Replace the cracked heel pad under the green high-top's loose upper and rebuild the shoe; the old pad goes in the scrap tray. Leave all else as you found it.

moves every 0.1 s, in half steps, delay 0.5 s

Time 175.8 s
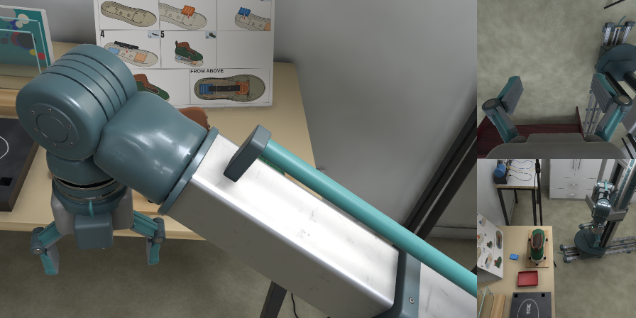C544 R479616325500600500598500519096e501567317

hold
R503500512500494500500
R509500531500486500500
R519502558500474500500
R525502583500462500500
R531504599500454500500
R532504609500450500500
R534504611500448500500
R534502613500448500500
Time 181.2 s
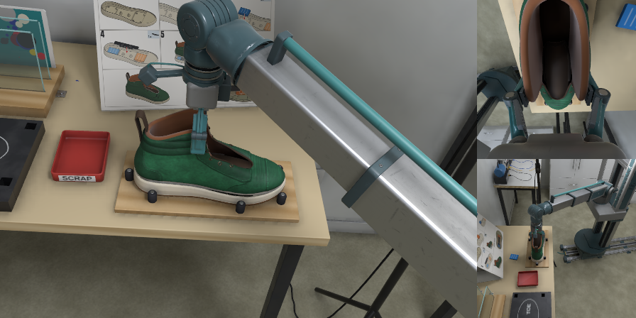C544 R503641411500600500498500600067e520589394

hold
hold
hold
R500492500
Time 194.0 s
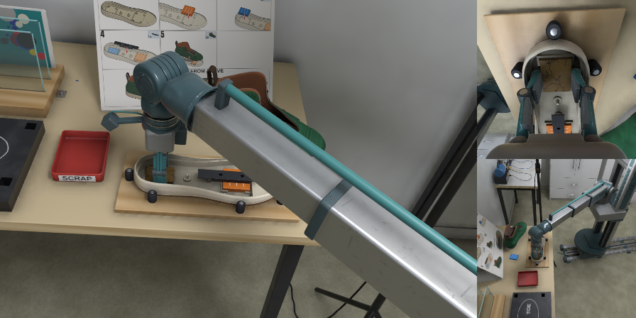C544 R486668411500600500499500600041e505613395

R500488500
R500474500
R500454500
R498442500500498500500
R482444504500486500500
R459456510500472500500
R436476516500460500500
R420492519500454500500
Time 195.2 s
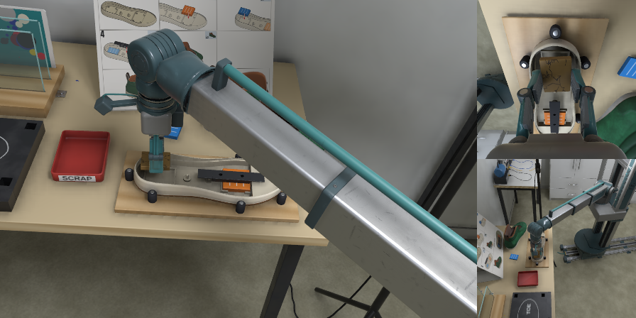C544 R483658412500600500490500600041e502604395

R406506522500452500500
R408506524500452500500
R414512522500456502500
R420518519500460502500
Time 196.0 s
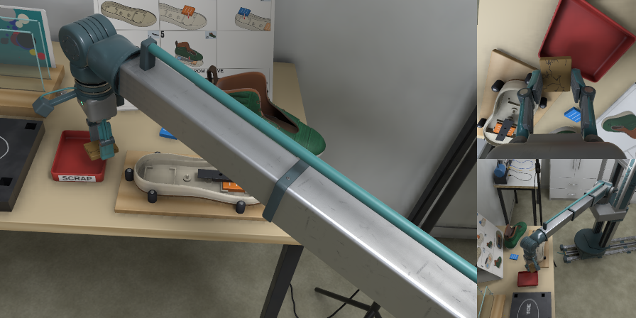C544 R454659418500600500443500582041e475604403

hold
R500502500
hold
hold
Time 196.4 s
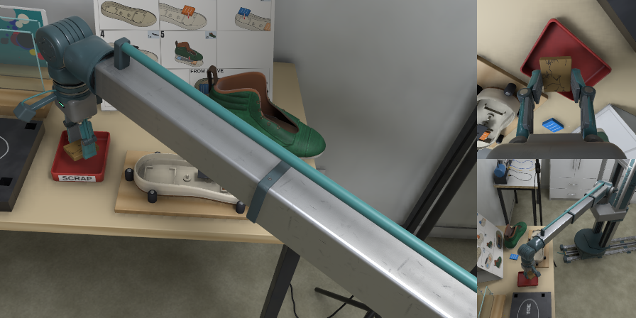C544 R445663420500600500431500572041e466607406

R500522500
R502542500
R502550500
R500542500
R500526500
R500514500502500500511
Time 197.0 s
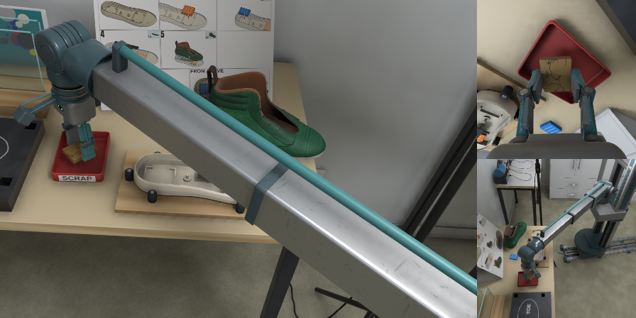C544 R445664421500600500430500572041e465609406

hold
hold
hold
hold
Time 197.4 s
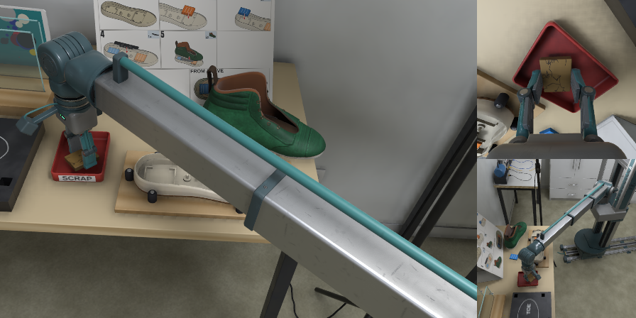C544 R445670421500600500430500572041e465615406

hold
R500478500
R502456502500498500500
R517438514500486500500
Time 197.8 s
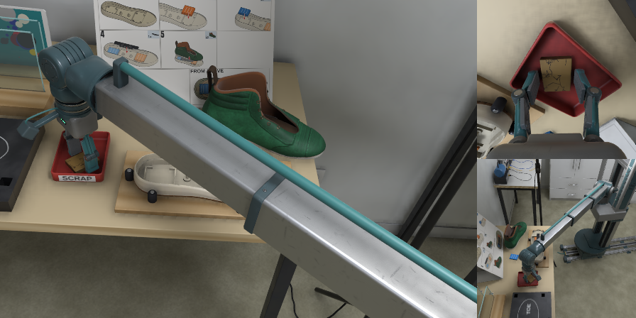C544 R445672421500600500430500572052e465616405

R538436529500474500506
R568452552500462500500
R594472571498458500500
R611490582498456500500
R619498589500456500500
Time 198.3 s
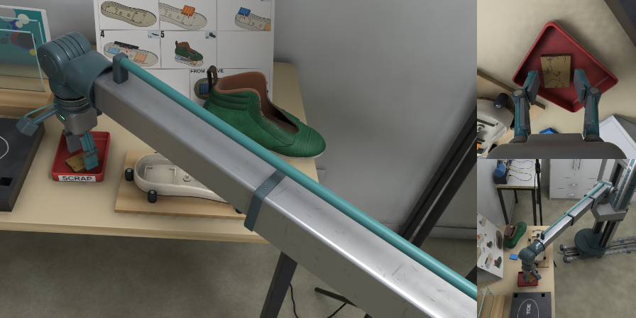C544 R445668421500600500430500571052e465614405

R619500589500454500500
R619502589500454500500
R617502589500456500500
R607504582500460500500
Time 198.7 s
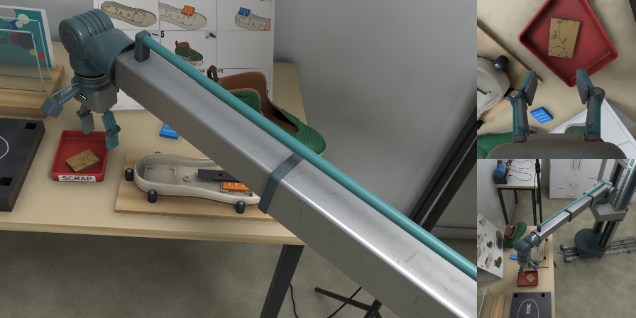C544 R456661429500600500418500557058e472607411

R583508562500468500500
R557514541
R530514523502488498500
hold
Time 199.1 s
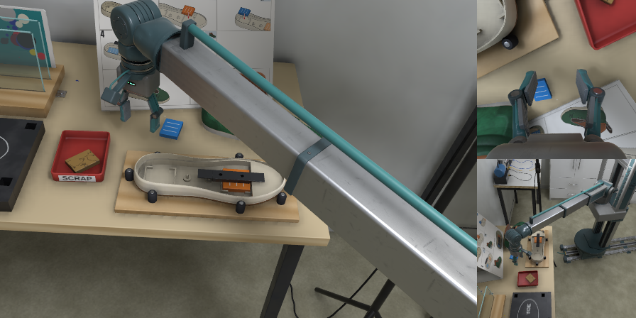C544 R474661443500600500406500535058e489606424

hold
R500502500500500500500
hold
hold
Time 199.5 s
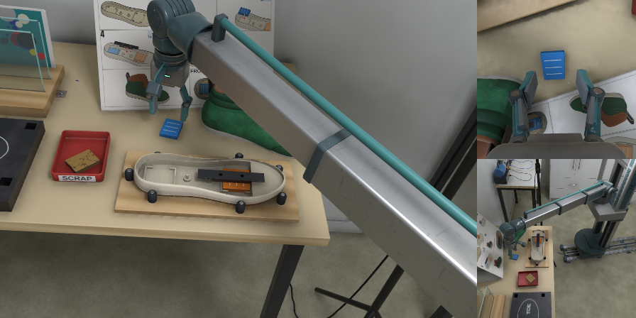C544 R486662453500600499402500520058e502607434

R500514500
R500526500
R500540500
R500544500
R500544500
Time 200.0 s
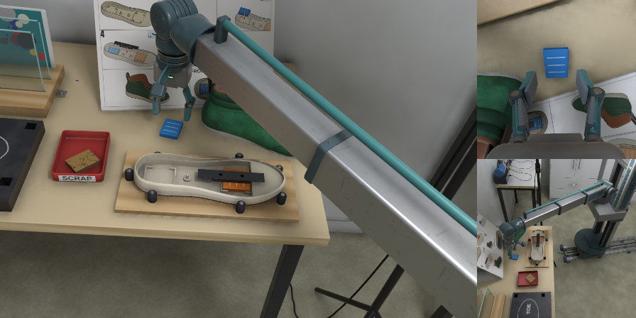C544 R487663453500600500402500518058e504608435

R500540500
R500528500
hold
hold
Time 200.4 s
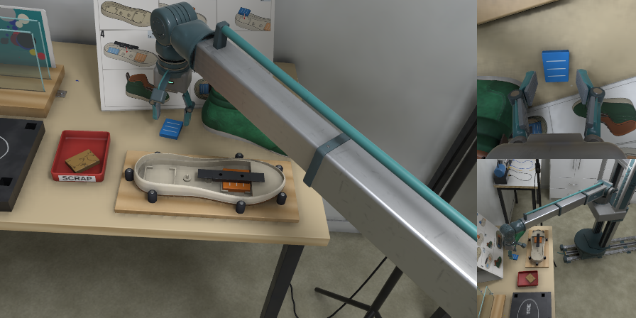C544 R487667453500600500402500518058e504611435

R500502500500500500460
R500500500500500500460
R500500500500500500460
hold
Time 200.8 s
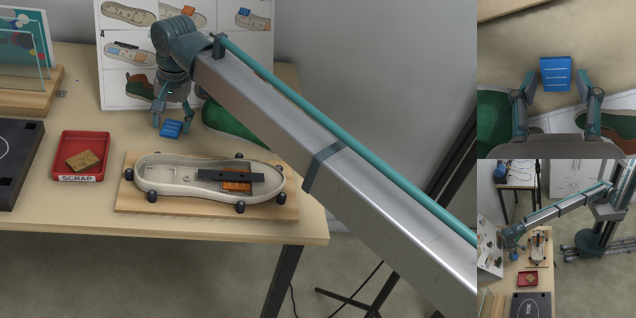C544 R487673453500600500402500518058e504617435

R500500500500500500460
R500500500500500500490
R500500500500500500490
R500500500500500500490
hold
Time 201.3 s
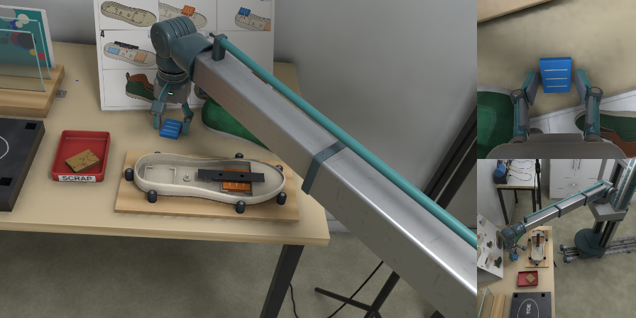C544 R487673453500600500402500518050e504618435

hold
hold
hold
R500488500
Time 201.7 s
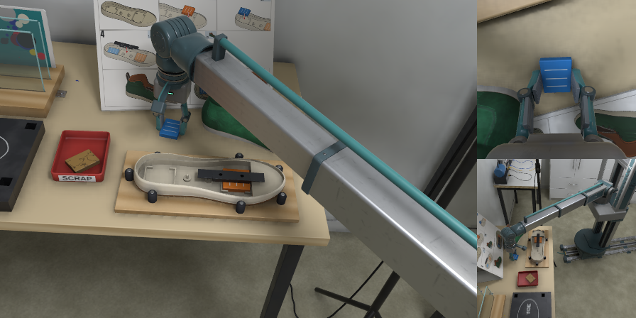C544 R487673453500600500402500518041e504618435

R500474500500502500500
R500454500500516500500
R500440498500530500500
R500432496500542500500
R499432492500548500500
R500442480500550500500
R499458466500550500500
R496476449500550500500
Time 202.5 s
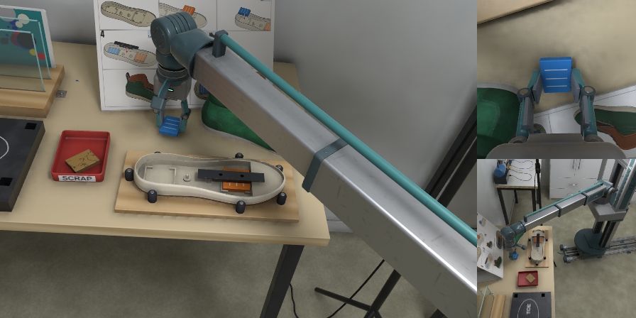C544 R487670453500600500402500520041e504615435

R496486435500550500500
R496494427500550500500
R497498425498552500500
R497500423498552500500
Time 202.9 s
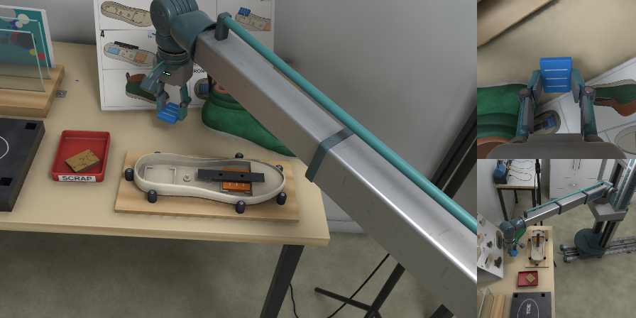C544 R487660452500600500409500542041e504606434

R497502423498552500500
R497502423500550500500
R497500423500550500500
R497500423500550500500
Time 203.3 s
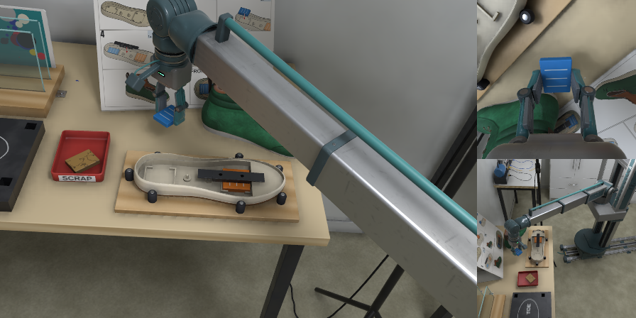C544 R487657444500600500424500565041e504603425

R495500421500550500500
R497500423500552500500
R497502425500552500500
R495516439498550500500
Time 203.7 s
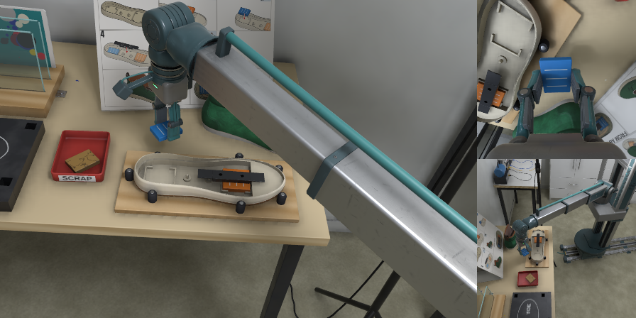C544 R487657432500600500445500584041e504603414

R498530456498548500500
R498542476498534500500
R499542488500520500500
R498530496
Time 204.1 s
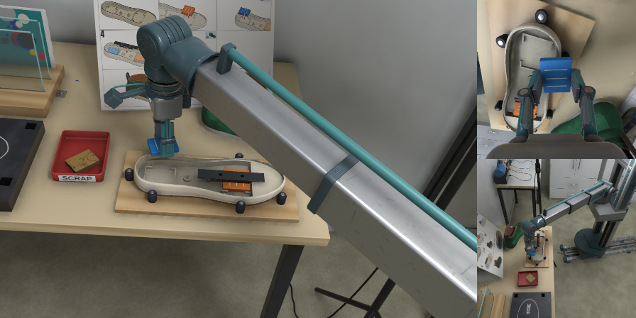C544 R486657420500600500470500595041e504603403

R500516498
hold
hold
R500502500
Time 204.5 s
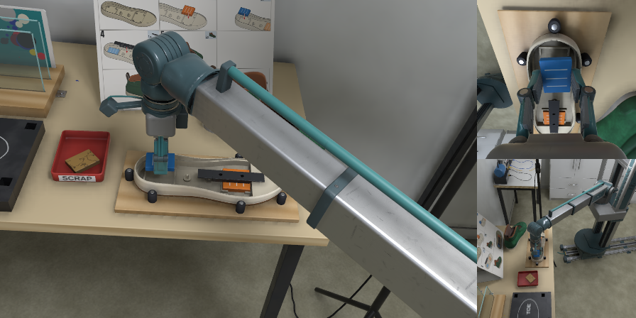C544 R486660412500600500495500600041e504606395

hold
hold
R500504500
R500506500
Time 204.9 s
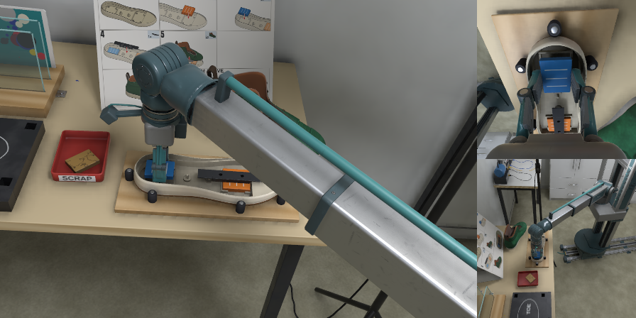C544 R486664411500600500499500600041e504610395

R500510500
R500512500
R500514500
R500514500
R500514500
R500512500
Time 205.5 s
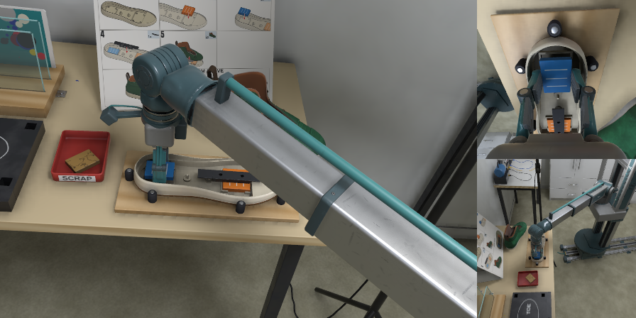C544 R486665411500600500499500600041e504610394

R500510500
R500506500500500500510
R500502500500500500503
hold
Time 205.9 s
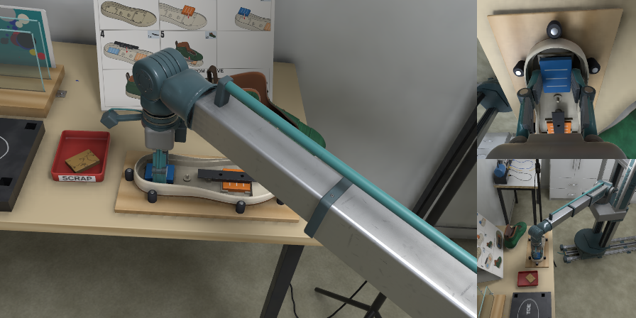C544 R486667411500600500499500600041e504612395

hold
hold
hold
hold
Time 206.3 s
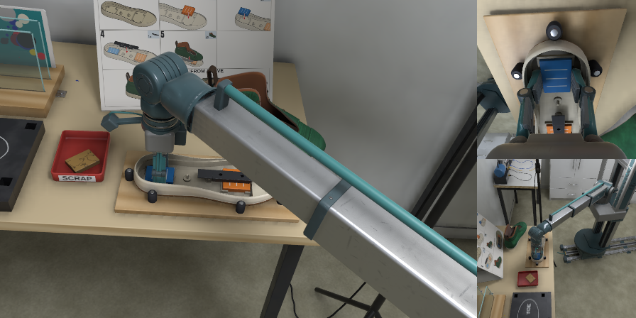C544 R486668411500600500499500600041e504613395

R500492500
R502482500
R506460501
R518446500
R550450500
R588464500
R618480500
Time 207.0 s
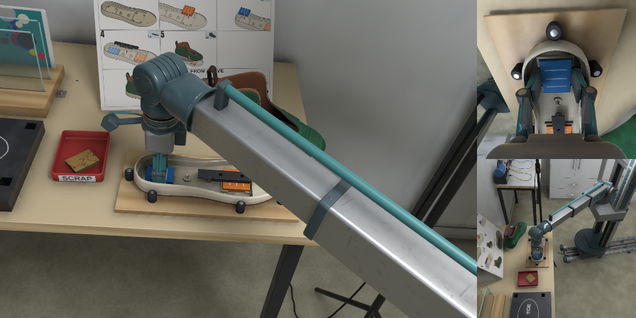C544 R486668411500600500499500600044e504613395

R633490500500500500492
R629496499
R620498501
R596500501
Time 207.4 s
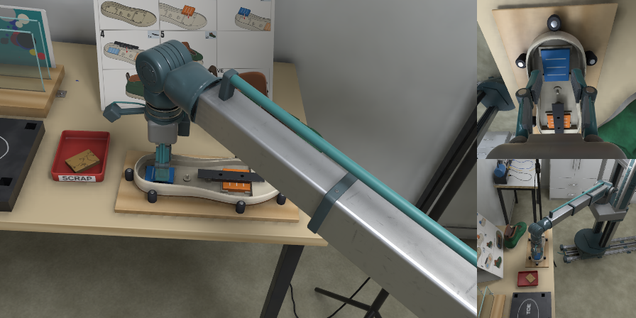C544 R488662411500600500499500600044e507607394

R572500500
R542500500
hold
hold
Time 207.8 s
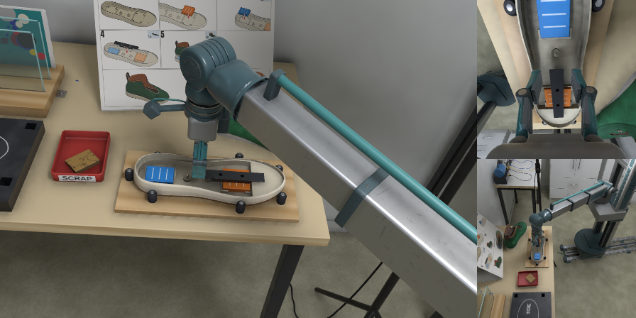C544 R507659411500600500499500600042e524605394

R502500500
hold
hold
R500514500
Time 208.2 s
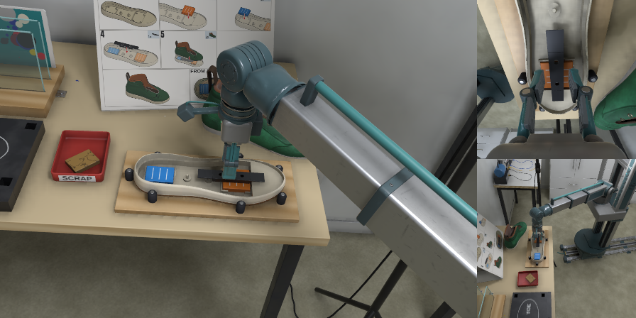C544 R520659411500600500498500600036e537605393

R500526500
R500536500
R500538500
R500528498
hold
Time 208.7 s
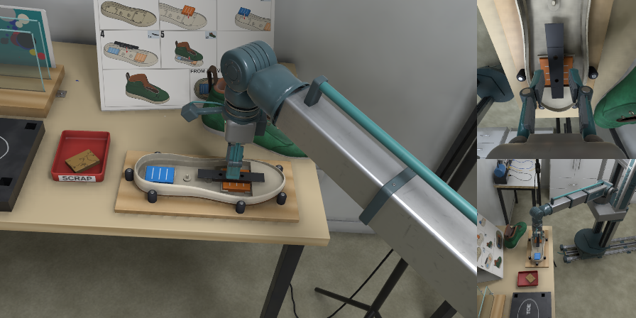C544 R521659412500600500499500600036e537605393

hold
R500502500500500500464
hold
hold
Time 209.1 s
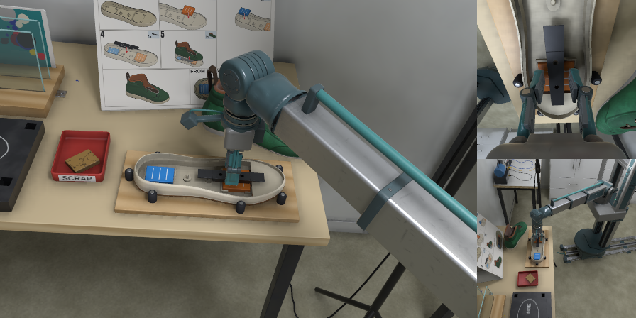C544 R521664412500600500499500600036e537609393

hold
hold
hold
hold
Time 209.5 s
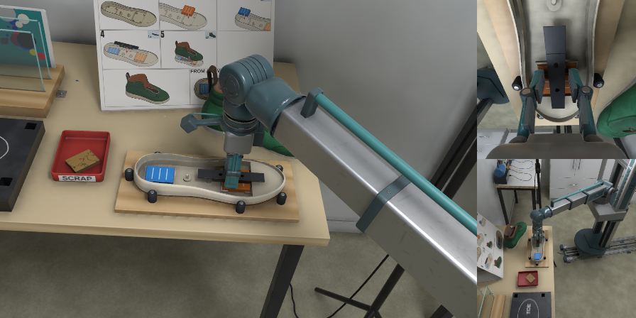C544 R521665411500600500499500600035e538611393

hold
R500490500
R496480500
R474480500
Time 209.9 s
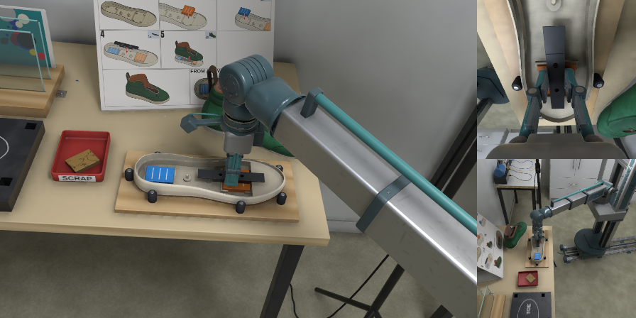C544 R521666411500600500499500600023e538611393

R446486501
R424494501
R416500501
R428502500
R446506499
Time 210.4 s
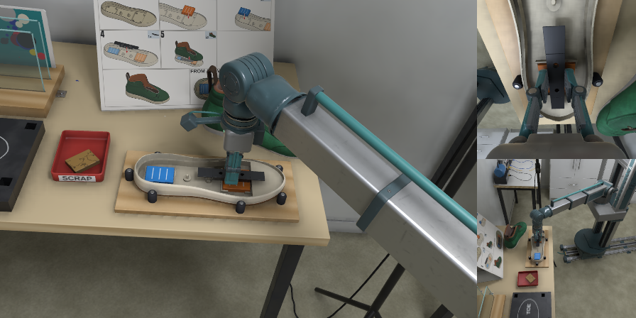C544 R521664411500600500499500600023e537610393

R468504501
hold
R494502499
hold
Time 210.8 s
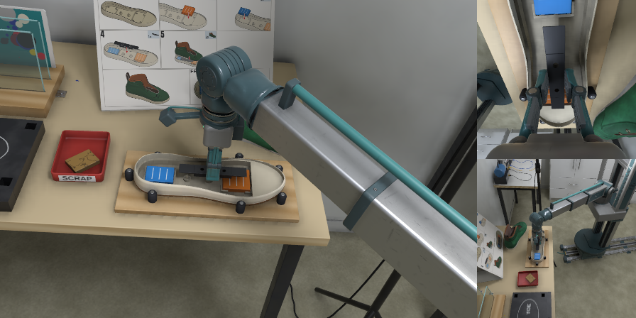C544 R510663411500600500499500600023e528609394

hold
hold
hold
R502502500
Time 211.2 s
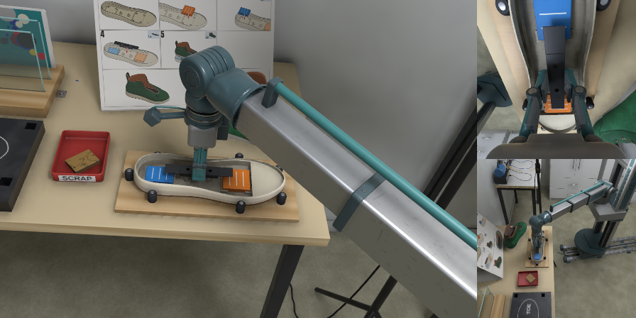C544 R505663411500600500499500600023e522609394

R502506500
R502510500
R502514500
R500516500
R500516500
R500514500
R500500500
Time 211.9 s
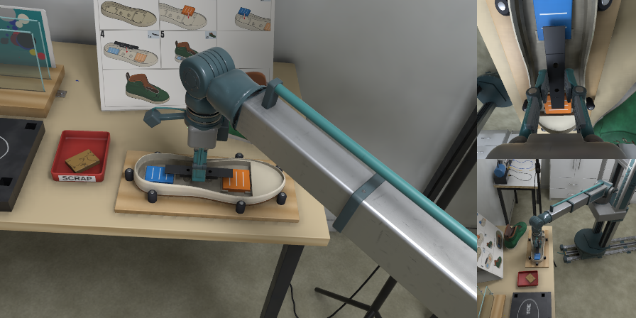C544 R505664411500600500499500600023e522610394

R500492500
hold
hold
hold
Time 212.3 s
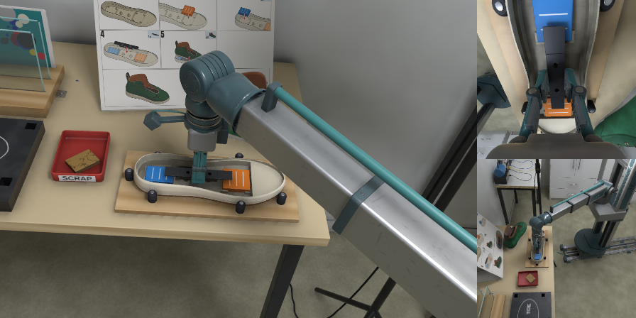C544 R505666411500600500499500600023e522611394

hold
R500496500
R500492500
hold
